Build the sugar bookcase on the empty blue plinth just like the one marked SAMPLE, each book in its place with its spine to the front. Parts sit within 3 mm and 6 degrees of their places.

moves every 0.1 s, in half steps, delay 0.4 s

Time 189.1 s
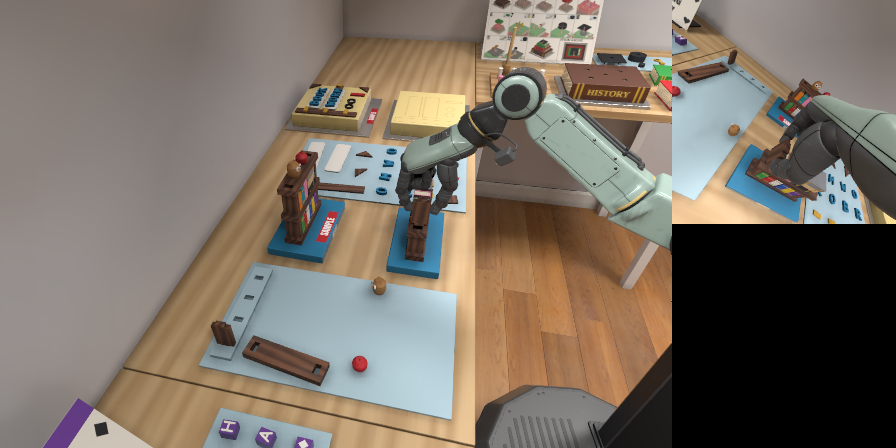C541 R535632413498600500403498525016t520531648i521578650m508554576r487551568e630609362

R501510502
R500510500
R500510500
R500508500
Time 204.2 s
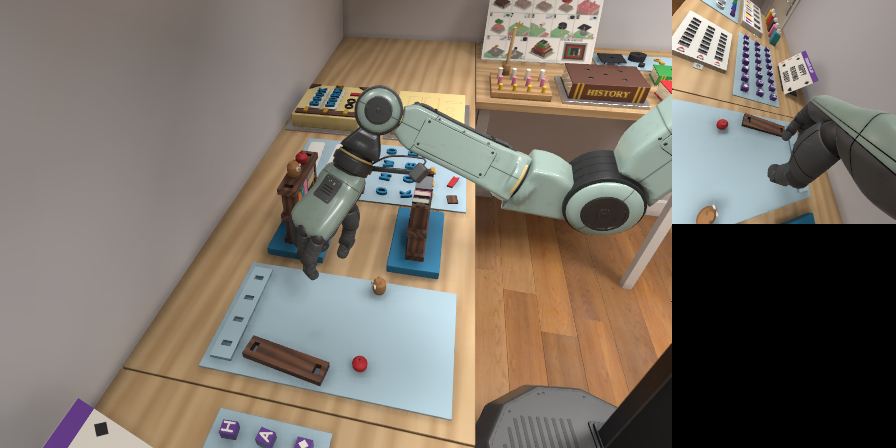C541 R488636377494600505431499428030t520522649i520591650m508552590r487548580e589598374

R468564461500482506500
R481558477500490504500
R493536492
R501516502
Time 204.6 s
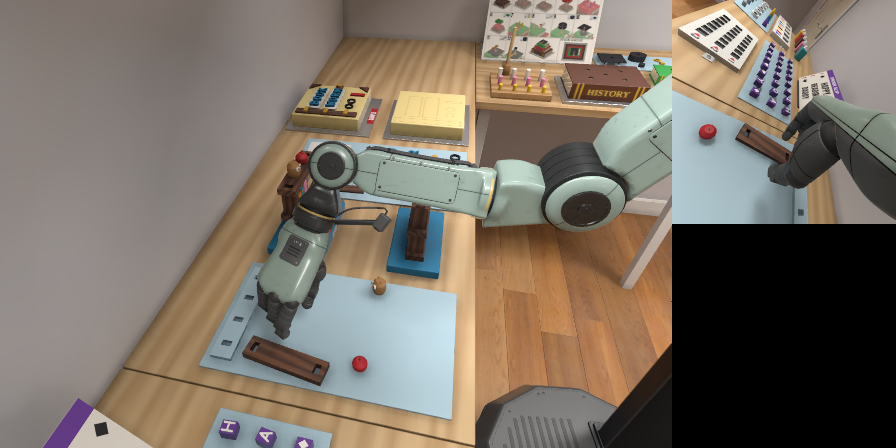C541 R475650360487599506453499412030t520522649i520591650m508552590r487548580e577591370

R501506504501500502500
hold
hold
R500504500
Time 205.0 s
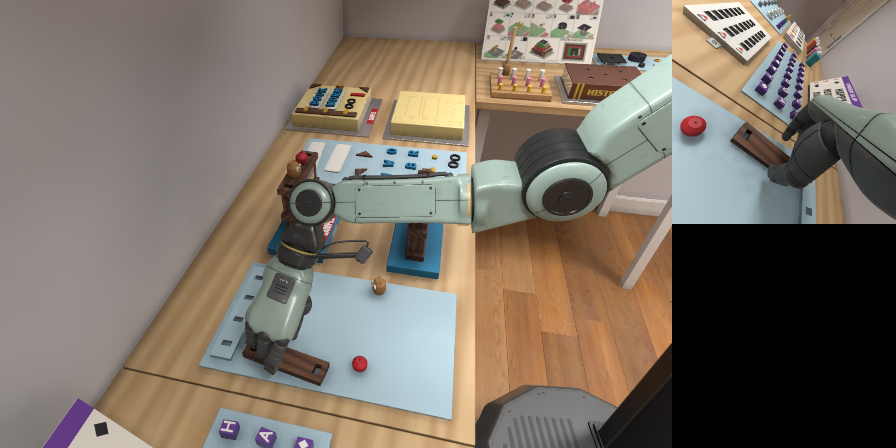C541 R470661354484599505461498408030t520522649i520591650m508552590r487548580e569586369

R500510500
R500516500
R500518500
R500516500
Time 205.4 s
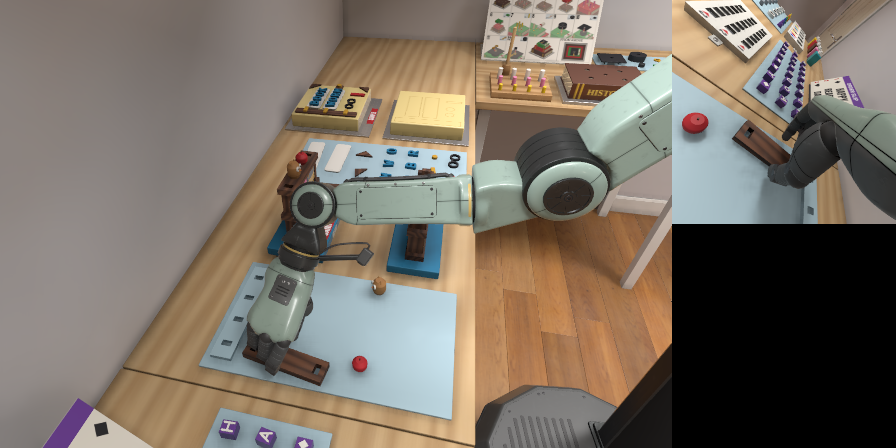C541 R470662354483598505461498408030t520522649i520591650m508552590r487548580e570586369

R500512500
hold
hold
hold
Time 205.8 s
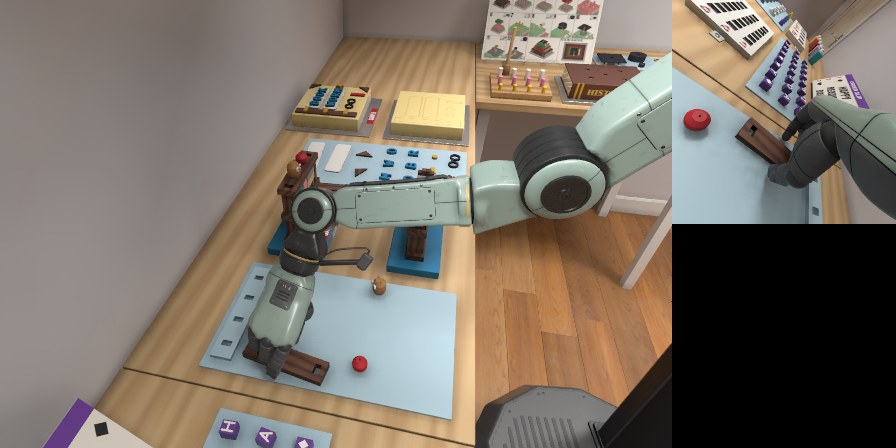C541 R470665354483598505461498408030t520522649i520591650m508552590r487548580e568585369

Rt500501500i500499500
Rt500505500i500496500
hold
Rt500504500i500496500
Rt500504500i500496500
Ri500496500
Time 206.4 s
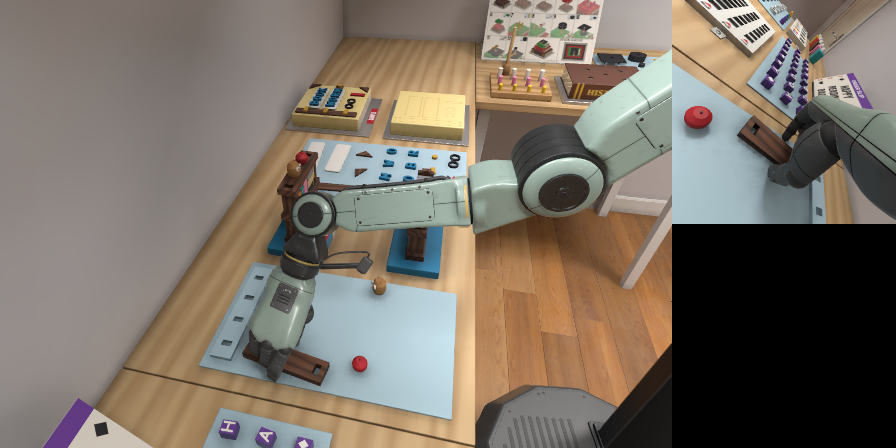C541 R470667354483598505461498408030t520522649i520590650m508552590r487548580e568584369

Rt500504500i500496500
Rt499500500i499500500
Rt500505499i500496499m500500499r500500499
Rt500510498i501491498m500500496r500500496
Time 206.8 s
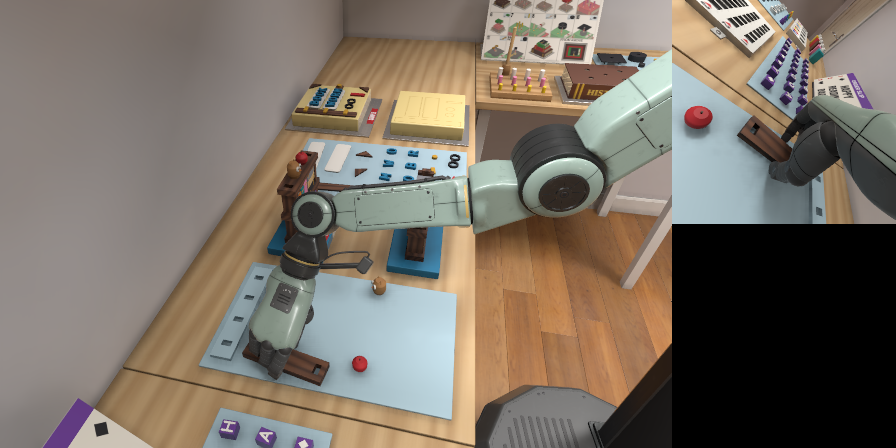C541 R470667354483598505461498408023t520526649i520586650m508552590r487548580e568584369

Rt501512497i502488497
R500494500m500500496r500500496
R500482500t501512498i502488498m500500496r500500497
R505462507500504500500m500500496r500500497
R512444515500508500500m500500496r500501497
R523440521500512500500m500500496r500501497
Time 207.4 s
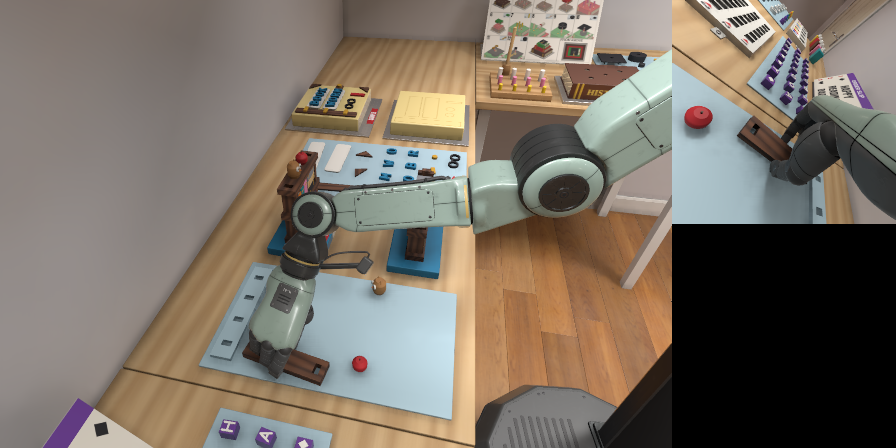C541 R470667354483598505461498408019t520529648i520583649m508552586r487548576e568584369

R531446531500518500500
R535452536500522500500m500500497r500501497
R536454538500522500500
R540452543499524498500m500501498r500501498
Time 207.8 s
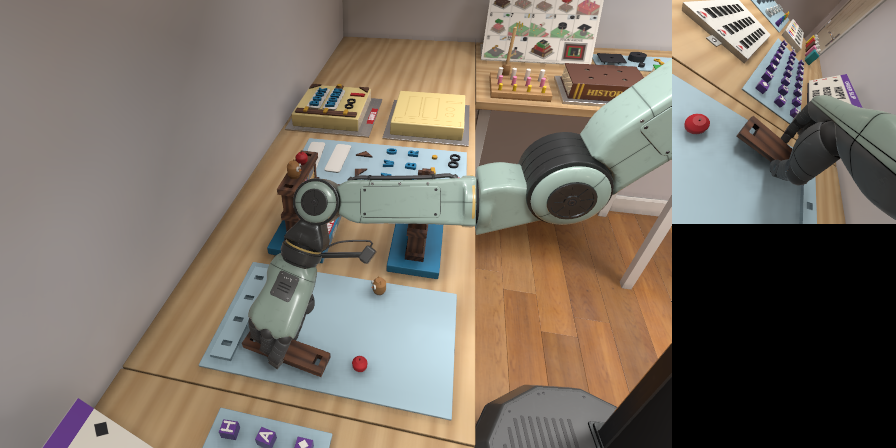C541 R471659356483598506458498409019t520529649i520583650m508552581r487549572e573588369

R548446552499528498500
R555440560499532498500
R561436564499536498500
R567432575502542499500
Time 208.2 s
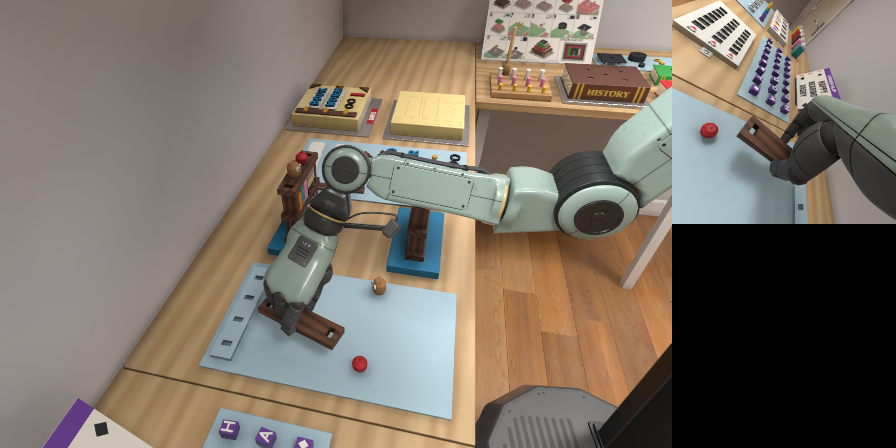C541 R479648364484598508445498416019t520529649i520583650m508552577r486550569e585596370

R574430583502546499500
R581446589501550497500
R586466596499552498500
R588486597499554498500
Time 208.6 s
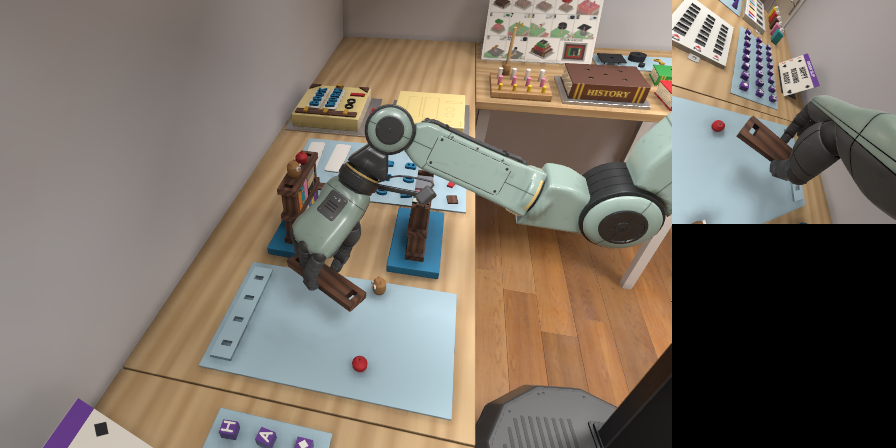C541 R491635376486598511427497432020t520529649i520583650m508553576r486551568e597602371

R589496599501554497500
R588500597501554497500
R586502598501554497500
R578504588501548497500
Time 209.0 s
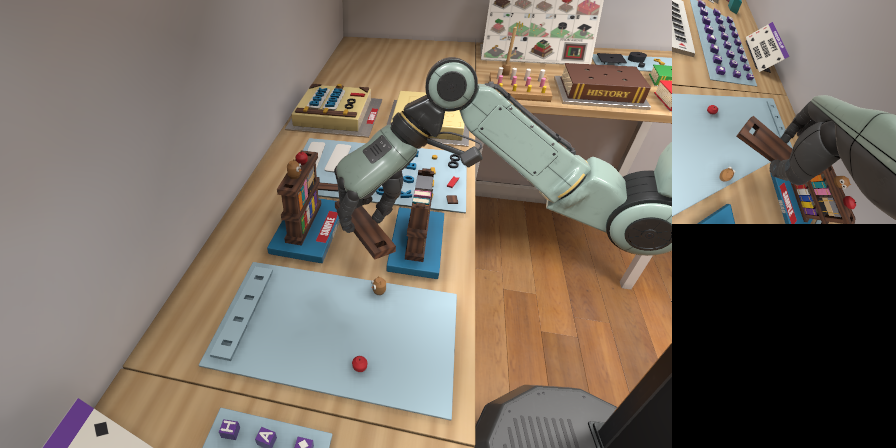C541 R509623396491598515407497463020t520529649i520583650m508553576r486551568e610606371

R565504574501540497500
R541508546503526497500
R519512523504512499500
R505510509t502512497m500501499r500501499
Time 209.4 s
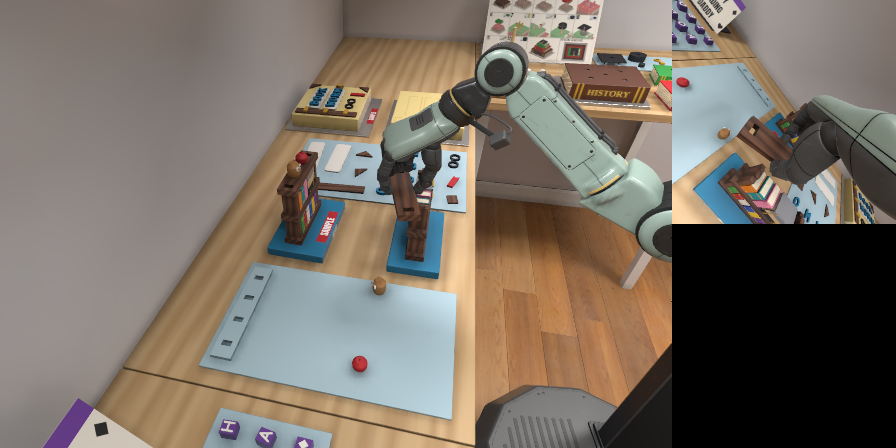C541 R529622417498599516400497504020t520529649i520583650m508553576r486551568e621608369

hold
R498500501
hold
R500500500
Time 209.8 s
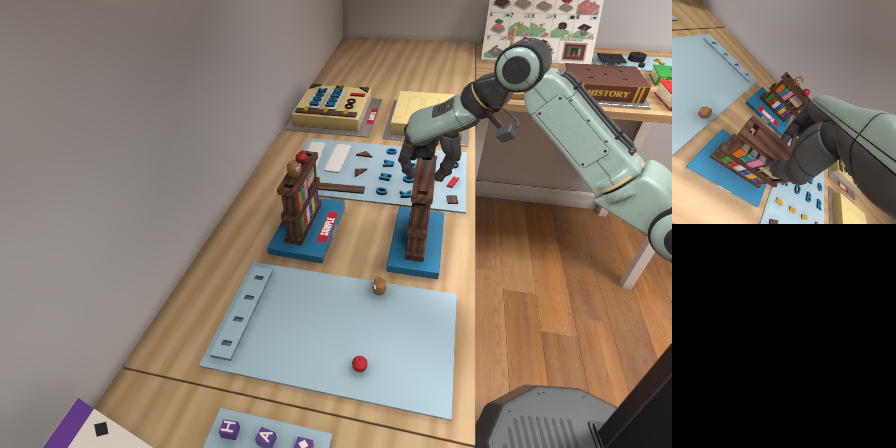C541 R539624428502599517403498524020t520529649i520583650m508553576r486551568e625609367

R500502500
R500504500
R500506500
R500508500
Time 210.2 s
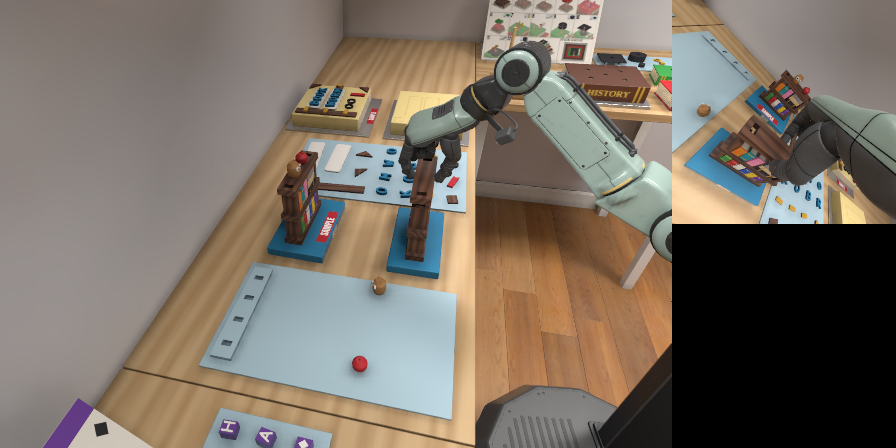C541 R539625428502598517403498524020t520529648i520583650m508554575r486552567e625609367

R500510500
R500510500
R500510500
R500508500
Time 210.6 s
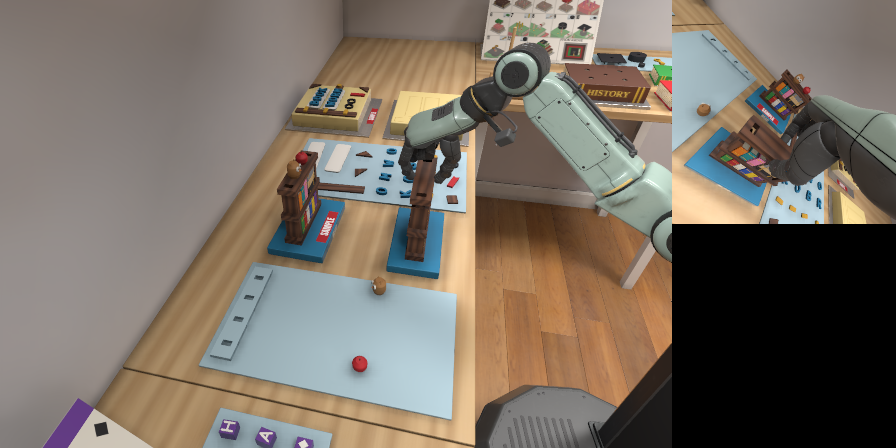C541 R539625428502598517403498524020t520529648i520583650m508554575r486552567e626609366

R500506500
R500506500
hold
hold
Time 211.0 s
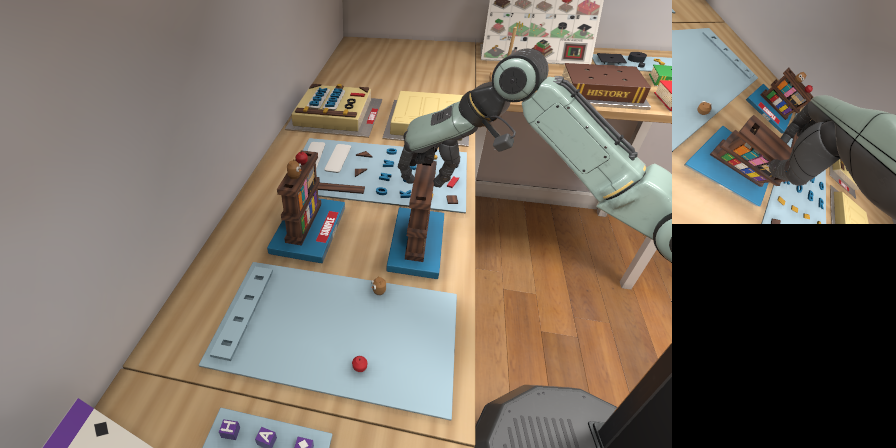C541 R539628429502598517403498524020t520529648i520583650m508554575r486552567e627609366

Rt501510498i501491498
R500502500t500504499i500496499
Rt500499500i500501500
hold
R500502500t500499500i500501500
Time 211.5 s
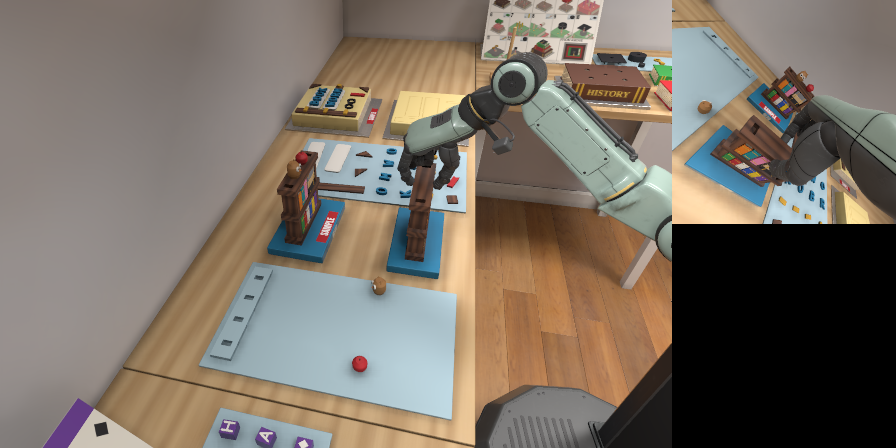C541 R539629429502598518403498524021t520529648i520583650m508554575r486552567e627609366

hold
Rt500497500i500502500
Rt500494500i500505500m500499503r500499503
Rm500499507r500499506
Rm500500507r500499506
Rm500500507r500499507
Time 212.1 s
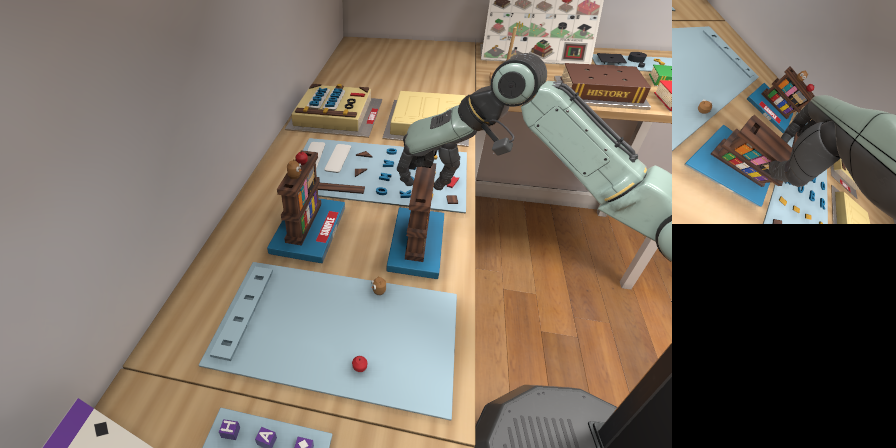C541 R539629429502598517403498524024t520527648i520585650m508554575r486552567e627609365

Rt499500500m500500506r500499506
Rm500499506r500498505
R500490500e502488499
R500474500i499501500e502474499
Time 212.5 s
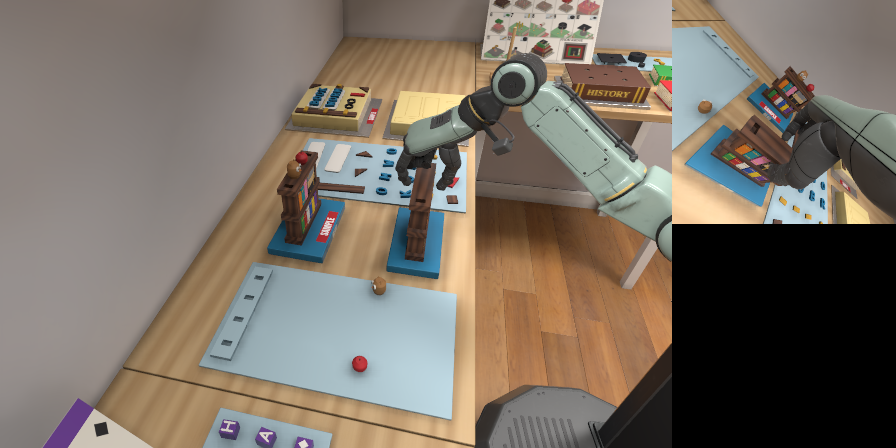C541 R539629429502598517403498524031t520521648i520590650m508553583r487550573e627609365

R500464500e502464499
R502468499e502466499
R500480500e502478499
hold
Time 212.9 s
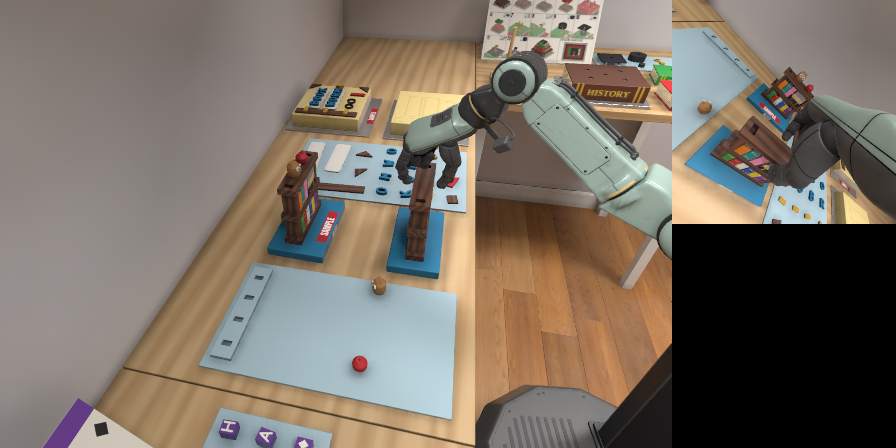C541 R539628429502598517403498524030t519521648i520590650m508552589r487548579e627608365

hold
hold
hold
hold
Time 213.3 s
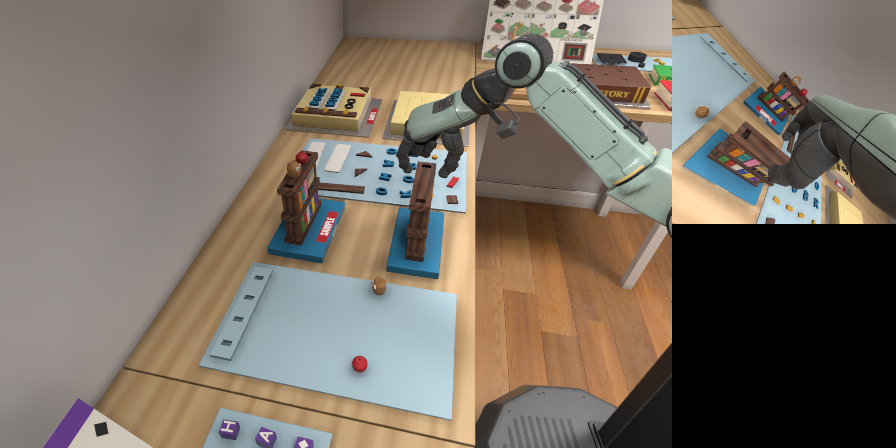C541 R539622429502598517403498524031t519521648i519591650m508552589r487548579e627601365

R499492496500504500500
R495486491500510500500
R485490478500528500500
R474496465500546500500
R469502458500554500500
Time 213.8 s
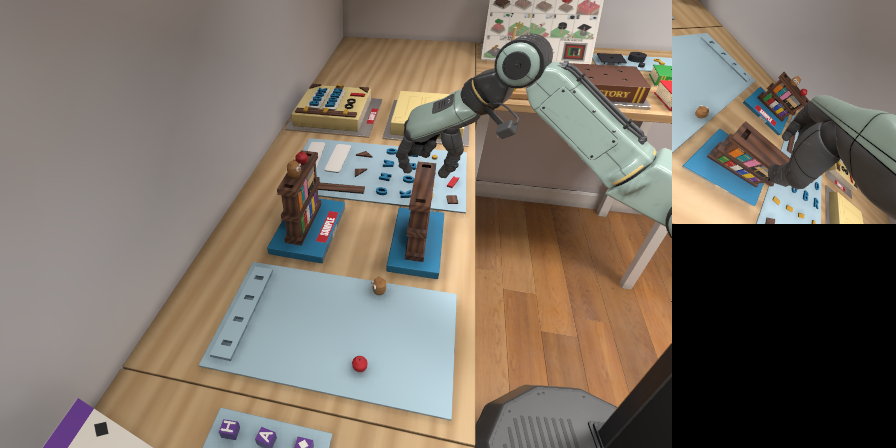C541 R539622429502598517403498525031t519521648i519591650m508552589r487548579e627601365

R468506456500554500500
R469508458500554500500
R469520458500556500500
R468536456500560500500
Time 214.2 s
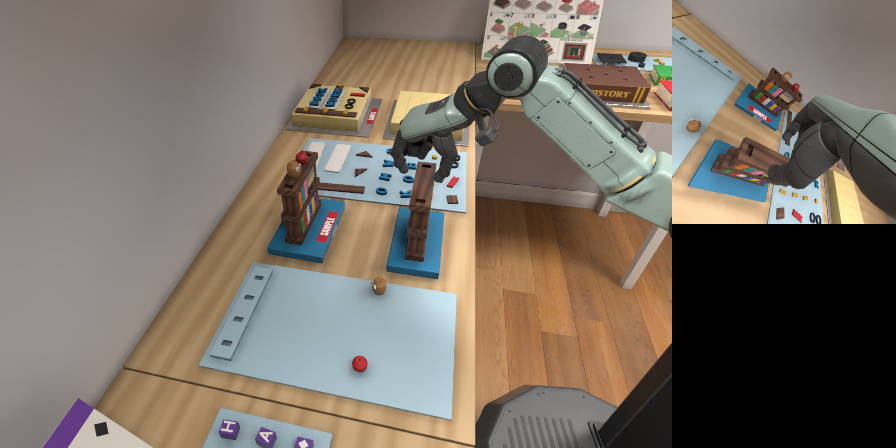C541 R535620423507598516413498549031t519521648i519591650m508552589r487548579e626601364

R467544457500560500500
R467550457500560500500
R466556455500560500500
R468558455498560501500
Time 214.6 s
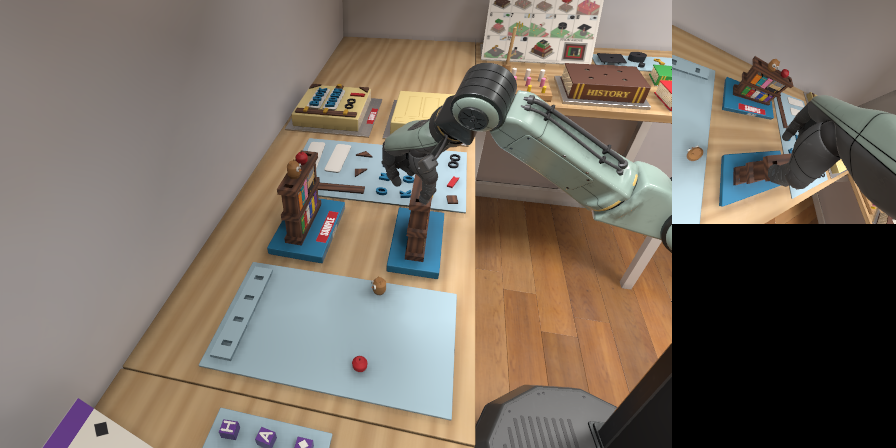C541 R528624413513598512441498581031t519521648i519591650m508552589r487548579e620601364

R470554460498556501500
R473552463500550500500
R476554466498546501500
R482558475498536501500
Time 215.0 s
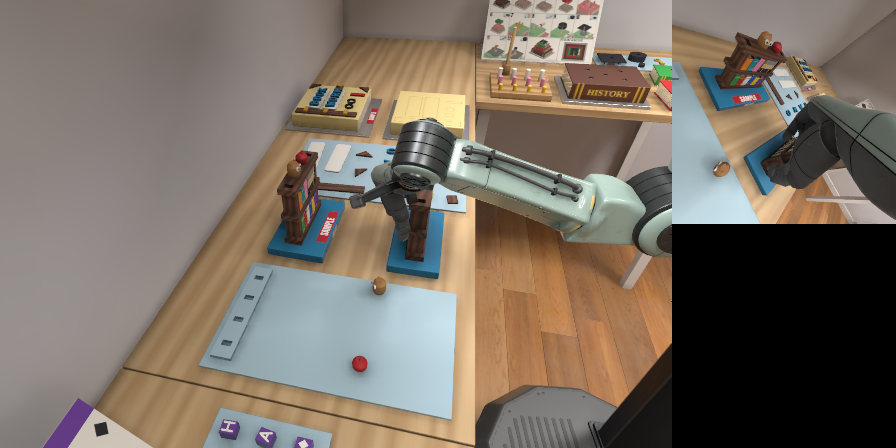C541 R521636403517598505484498599031t519521648i519591650m508552589r487548579e606598362

R487558483498524501500
R495542491498512501500
R499522498
R502508499
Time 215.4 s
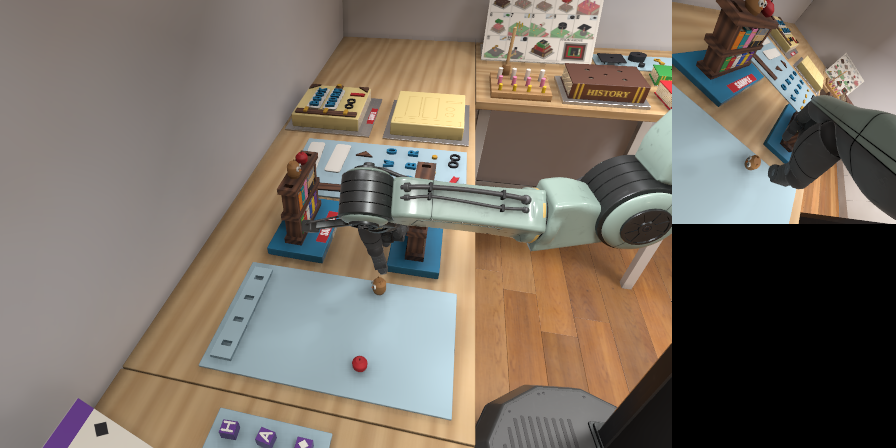C541 R515648395517599498521498598031t519521648i519591650m508552589r487548579e591592361

hold
R500500500
hold
R500502500t500501500i500498500
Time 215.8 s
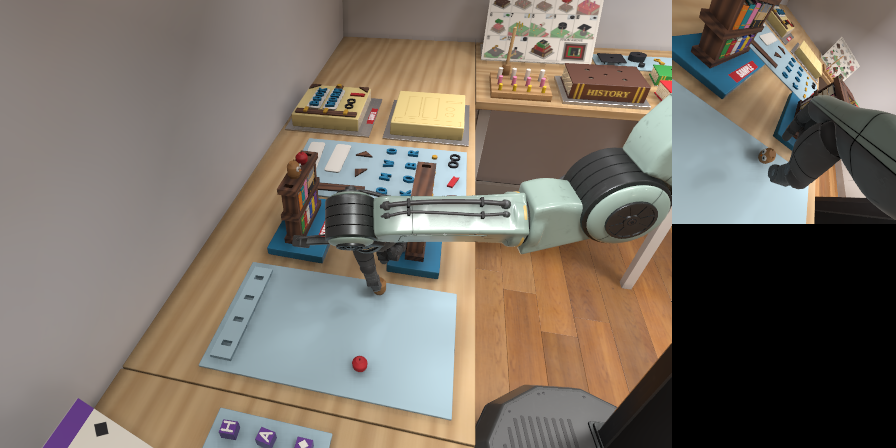C541 R514656393517598496529498596031t519521648i519591650m508552589r487548579e585589361

R500510500t500505500i500495500
R500520500502498499500
R498530501t500504500i500495500
R498536501t500499500i500499500
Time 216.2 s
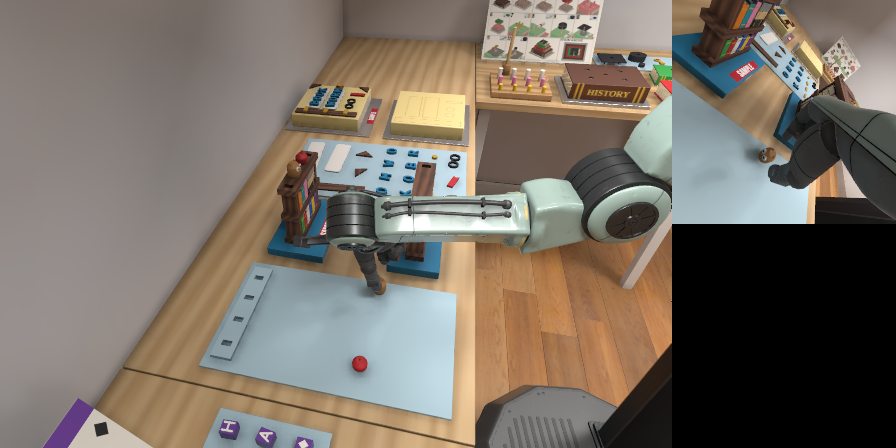C541 R514656393517598496529499596031t519522648i519591650m508552589r487548579e585589361

R500534500t501503499i501495499m500500499r500500499
R500524500t500500501i500499500m499500500r500500501
R500512500t500500501r500500501
Rt500504500i500496500m500500499r500500499
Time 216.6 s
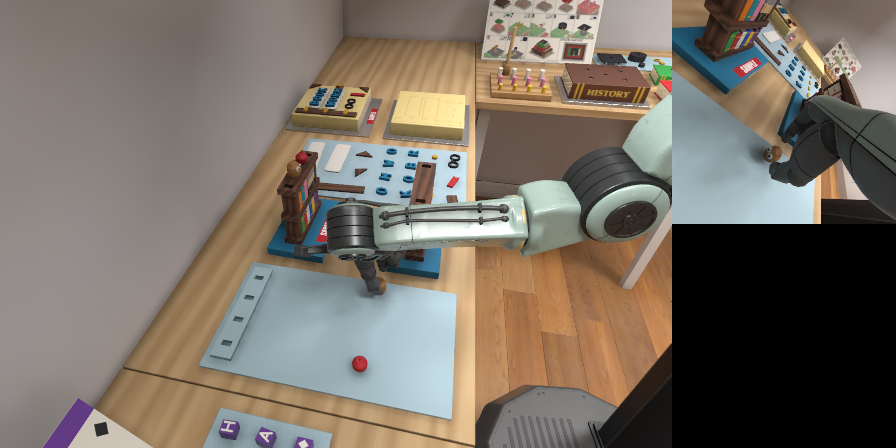C541 R514661393517598497528498596023t519526648i520585650m508552589r487548579e584589361

Rt500502500i500499500m500500501r500501500
Ri500501500m500500501
Rt500501500i500499500r500500501
Rt500505500i500496500
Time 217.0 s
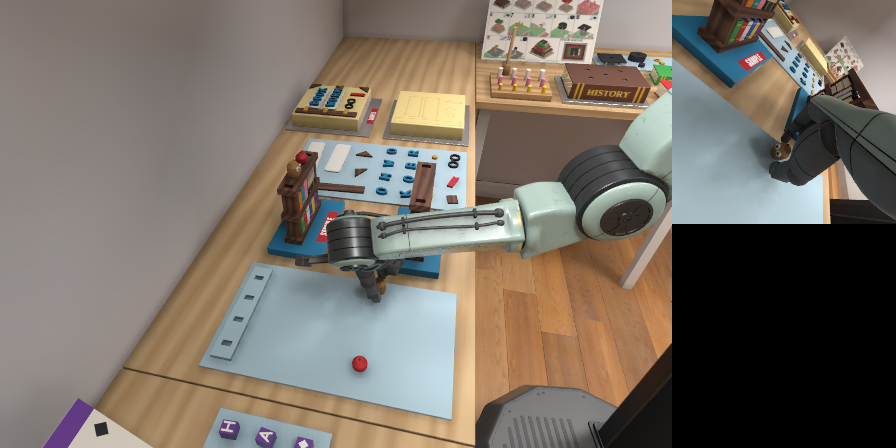C541 R514666393517598497528498596022t519526649i520584650m508552589r487548580e583588361

R500502500
Rt500505500i500495500
Rt500505500i501495500
Ri501495500
R500498500t500502499i500498499
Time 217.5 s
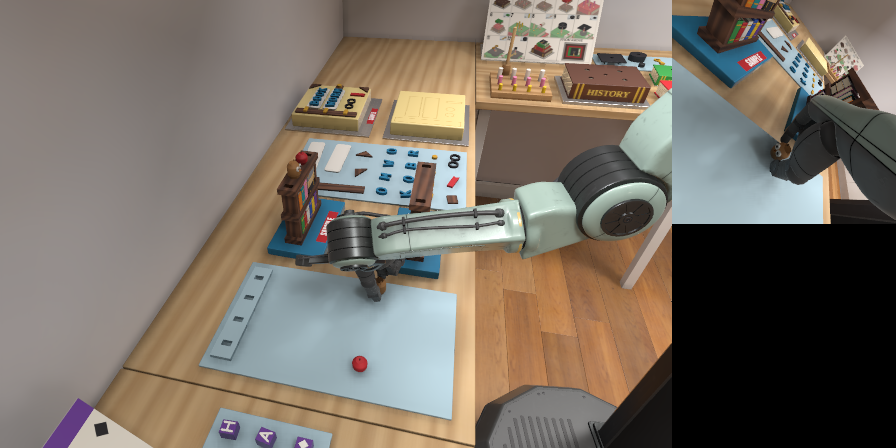C541 R514666393517598497528498596017t520530649i520582650m508552590r487549580e583588361

R500492500t500507498i500493498m500500498r500500497
R501480502500498500500t501512497i501489497m500500496r500500496
R503454503500492500500t501512497i502488497
R506432504500484500500t501513497i502488497m500500496r500500496
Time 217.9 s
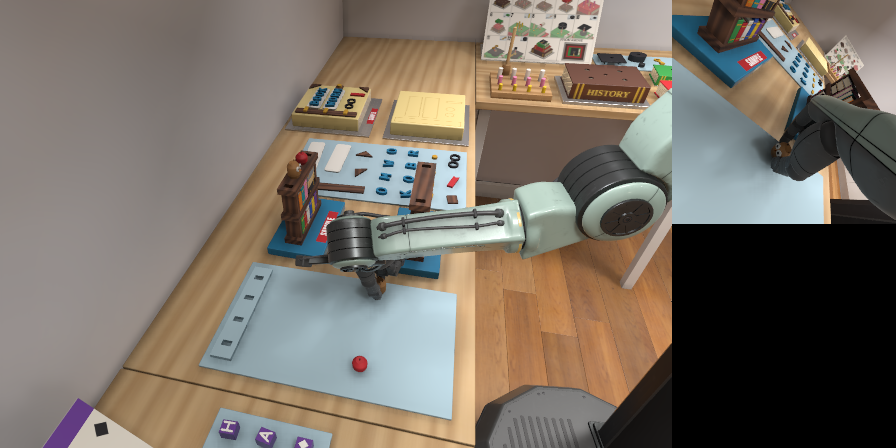C541 R514666393517598497528498596011t520535649i521578650m508552590r487548580e583588361

R510430509500470500500m500500496
R512436515499458498500m500500496r500500497
R515438518499454498500m500500496r500501497
R516436520500448500500
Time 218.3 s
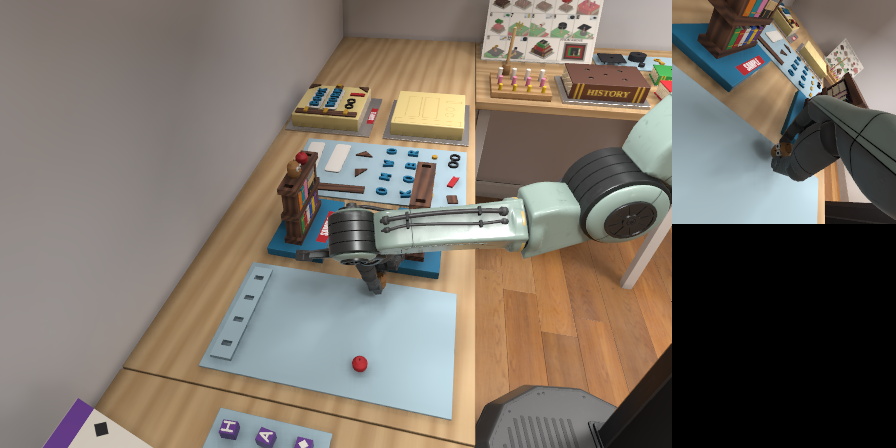C541 R514661394517598498525498597010t520536649i521577650m508552586r487548576e586590361

R519436521500442500500m500500496r500501497
R521434522502440499500
R521434522502438499500m500501497r500501497
R519434523500436500500
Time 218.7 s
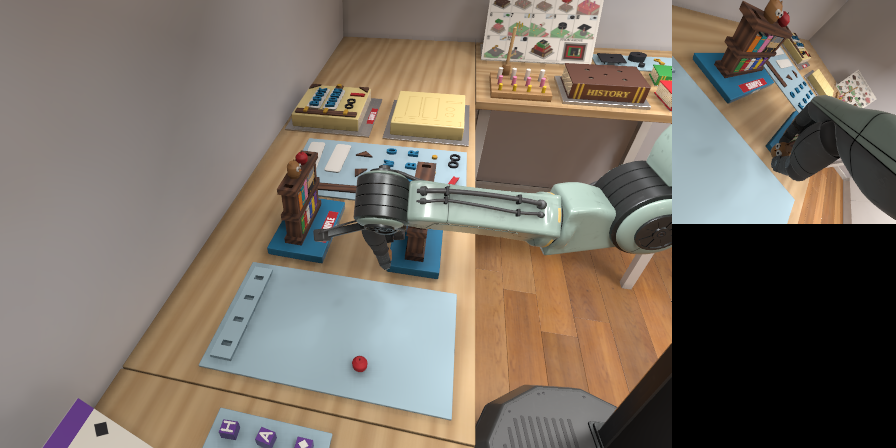C541 R517646397517598502497498600009t520536649i521577650m508552581r487549572e597595361

R519440523500436500500
R519456523500438500500
R520472524500438500500
R522482524500438500500
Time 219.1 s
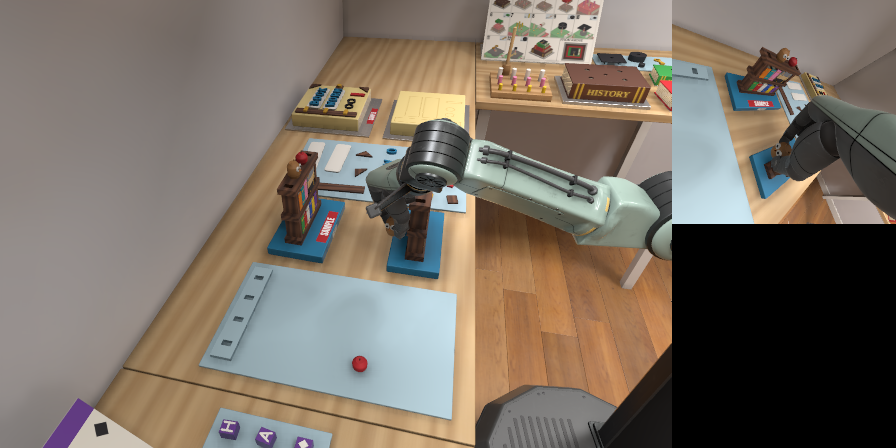C541 R521631402515598510454498589010t520536649i521577650m508553577r487550569e612599362

R521490522501438502500
R519498523501440502500
R520502524500440500500
R520502524499440498500
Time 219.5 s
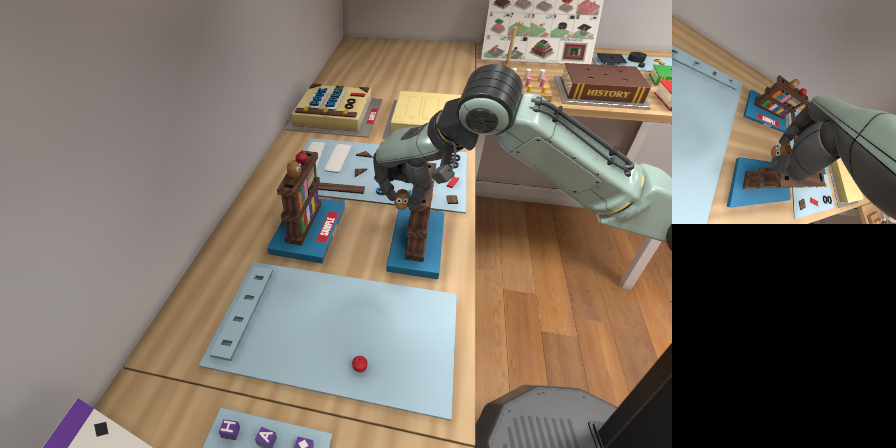C541 R525621407509598516418498557010t520536649i521577650m508554576r487551568e622601363

R519500523499440498500
R520500524498436501500
R521500526498432501500
R521500528499432498500
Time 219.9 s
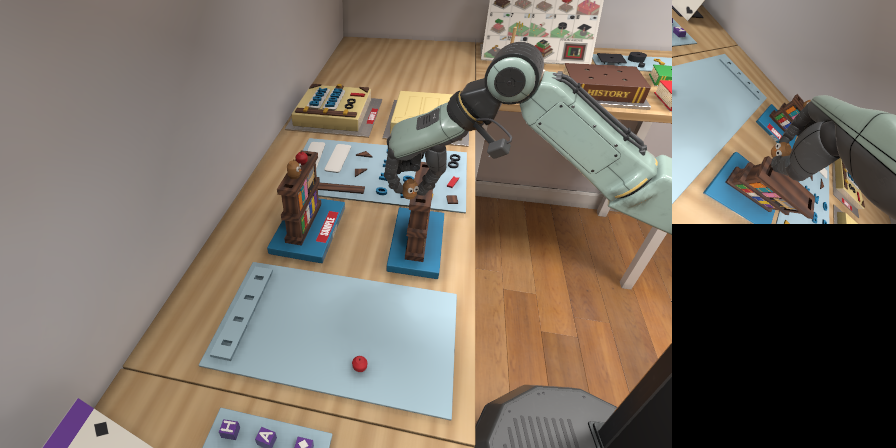C541 R529620412500598518401498513010t520536649i521577650m508554576r487551568e626601364

R521500526499434498500
R518502525499440498500t502512497m500501499r500501500
R513508517499460498500
R505514507499482498500
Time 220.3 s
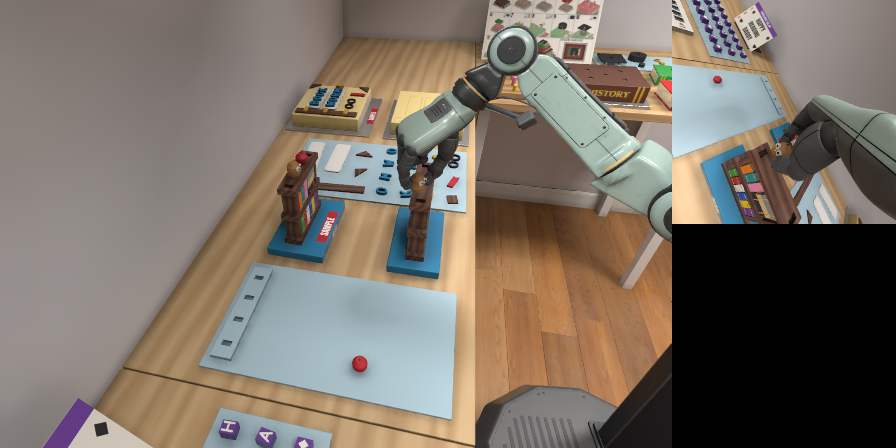C541 R533620417491598516406497465010t520536649i521577650m508554576r487551568e622600371

R502510499499494498500
hold
hold
hold
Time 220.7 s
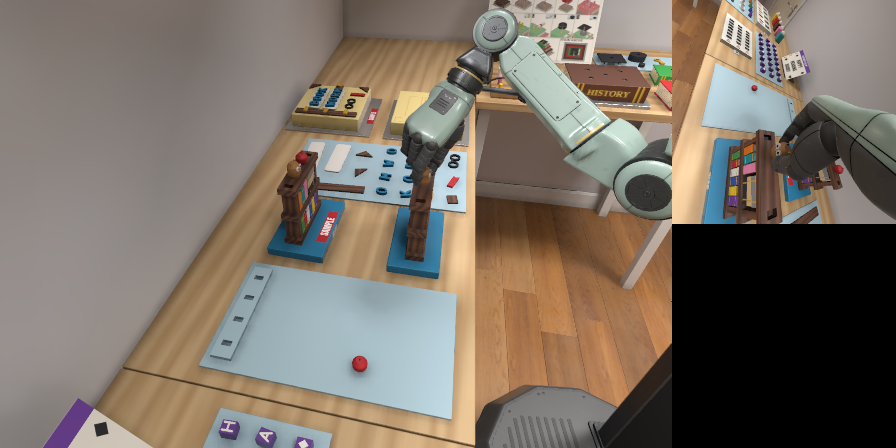C541 R537621423485598511429497430010t520536649i521577650m508554575r487551568e615598381

R498502501
R500504500
R499506498
R500508500
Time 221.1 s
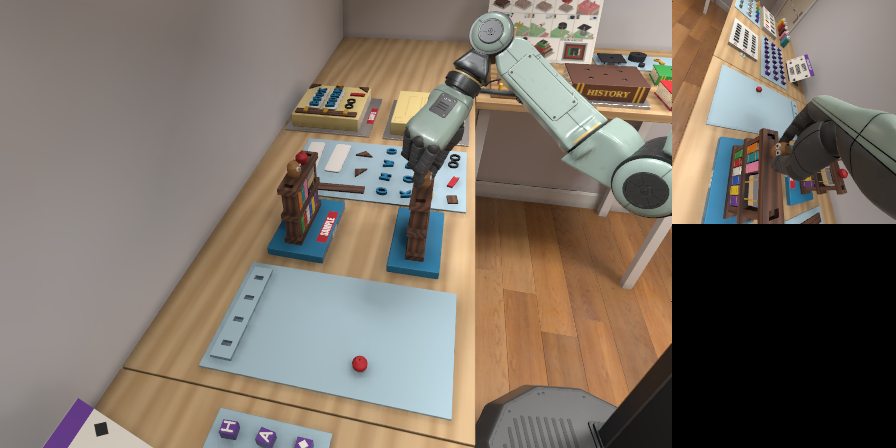C541 R537622422486598510431497428010t520536649i521577650m508554575r487552568e615597382

R500508500
R500508500501500502500
R500506500
R500504500
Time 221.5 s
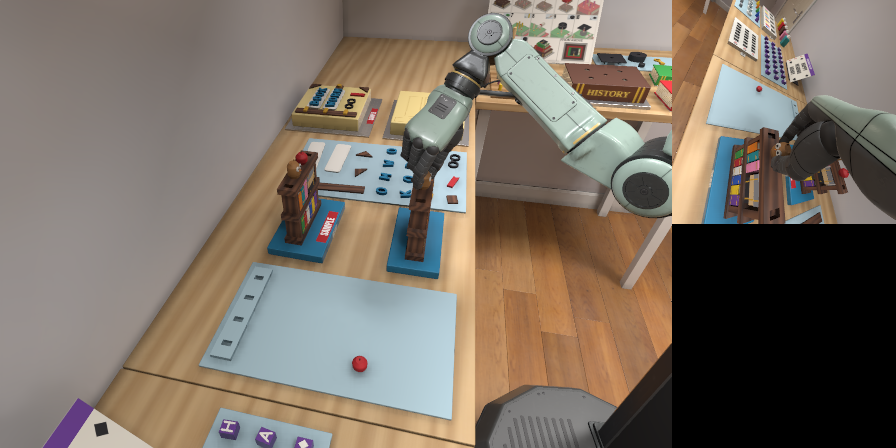C541 R537623422486598510431497428010t520536649i521577650m508554575r487552568e615597382

hold
hold
hold
R502502499t501506498i501494498
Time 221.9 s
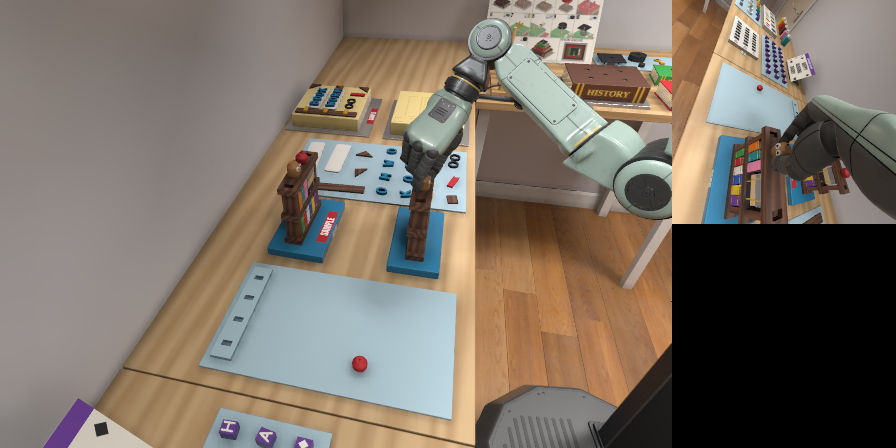C541 R537624423485598511431497428010t520536649i521577650m508554575r487552568e616598381

Rt500501500i500499500
Rt500499500i500501500
hold
Rt500499500i500501500
Rt500499500
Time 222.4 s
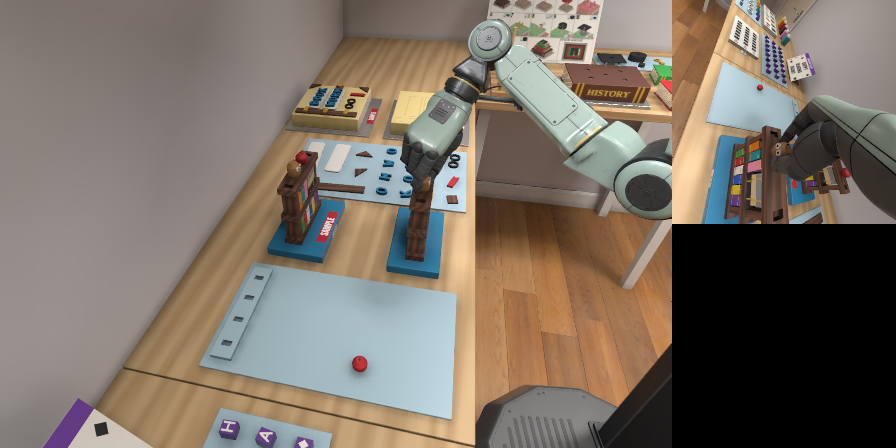C541 R537625423485598511431497428011t520536649i521577650m508554575r487552568e616598381

Rt500495500i499505500m500500501r500500501
Rt500494500i499506500m500499506r500498505
R500492500i499504500m500498509r500499506
R500482500m500498509r500499507
R498462501m500500506r500499506
R497446499m500499504r500498505
